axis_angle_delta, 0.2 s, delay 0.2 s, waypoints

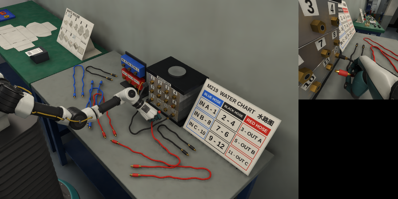R 623 -519 893, 50 -10 -86, -20 -98 0, 0, tips 16 36 105, 19 55 107, 6 45 63, -10 43 56, -22 42 51. Base. Camera -372 -1195 2010, 62 46 -64, 60 -80 1

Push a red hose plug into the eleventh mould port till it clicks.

position: 0.5 -0.1 -0.3; rotation: -0.17 -0.76 -0.62 0.2; thumb: 0.4 1.8 -1.1; index: 0.4 -1.7 -1.2; middle: 0.0 0.0 0.0; ring: 0.0 0.0 0.0; little: 0.1 -0.1 0.1
base: 0.0 0.0 0.0
